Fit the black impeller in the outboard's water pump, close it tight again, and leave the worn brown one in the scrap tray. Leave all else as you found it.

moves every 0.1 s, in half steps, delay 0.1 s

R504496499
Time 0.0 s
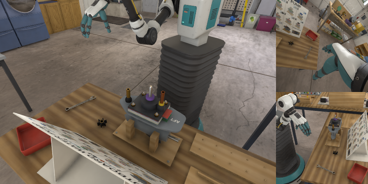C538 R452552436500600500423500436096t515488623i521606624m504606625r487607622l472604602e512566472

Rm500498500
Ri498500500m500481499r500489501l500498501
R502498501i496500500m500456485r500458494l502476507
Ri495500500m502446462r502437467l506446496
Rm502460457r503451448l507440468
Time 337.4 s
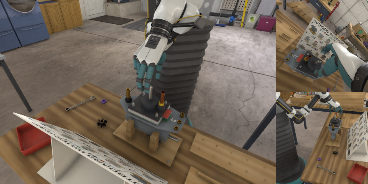C538 R510565352500600500447500415073t515503624i524591625m506590625r490541565l478540559e521564438

hold
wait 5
R501524503
R501554503
R501582504
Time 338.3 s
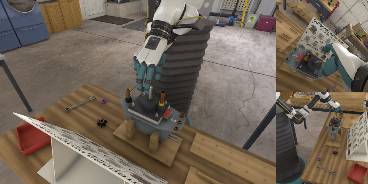C538 R510570352500600500447500415073t515503624i524591625m506590625r490541565l478540559e521565440

R501582504
R501570504
R503550503
R503526503
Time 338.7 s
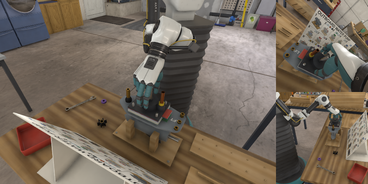C538 R510584353500600500447500415073t515503624i524591625m506590625r490541565l478540559e520569446

Rt500507500i500494500m500495500
R501496503498498499500
Rt500506500i500494500m500495500
Rt500505500i500494500m500495500
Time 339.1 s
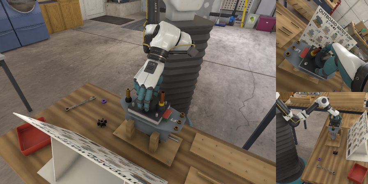C538 R510585353500600500447500415062t515508624i524586625m506586625r490541565l478540559e520569447

Rt500505500i500494500m500495500
Rt500500501i500500501m500495500
Rt500507500i500497500m500497499
Rt501522497i499490499m500491498r500500498l501500498
Rt503535492i498483497m500485496r500500497
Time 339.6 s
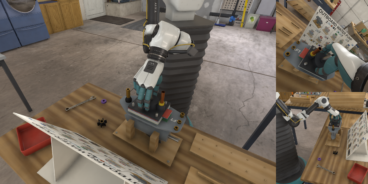C538 R510585353500600500448500415056t515511624i524582626m506583625r490541565l479540559e519569447

Rt503536491i498482497m500483496l501500497
Rt503537491i498480497m500481496r500500497
Rr500500497l500500498
Rl500500498
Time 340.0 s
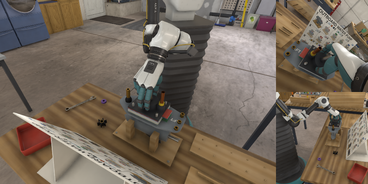C538 R510585353500600500448500415055t515513624i524582625m506582625r490541561l479540556e519569447

Rm500481495r500500497l500500498
hold
Rr500501497l500501498
R502488501
R502472501
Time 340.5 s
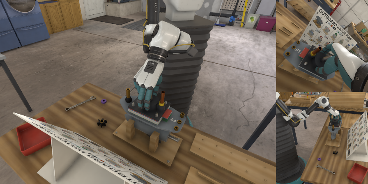C538 R510585353500600500448500415055t515513625i524582625m506582625r490541557l479541552e519569447

R502456501500500500500r499501499l500501499
R501450503
R501440503
R503426503t505537491r500501499
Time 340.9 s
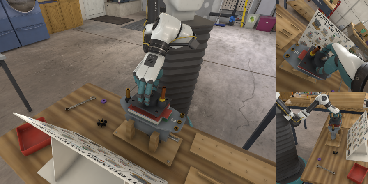C538 R510577353500600500447500415054t513513624i524582625m506581625r490542557l478542552e520567444

R504414501
R504414501
R504430499t507536490i498480497m500484496l500500499
R504460501
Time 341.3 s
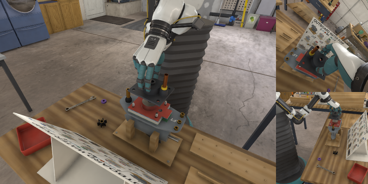C538 R510564353500600500448500415053t514513625i524582625m506580625r490543556l478542551e520564438

R501484503
hold
hold
hold
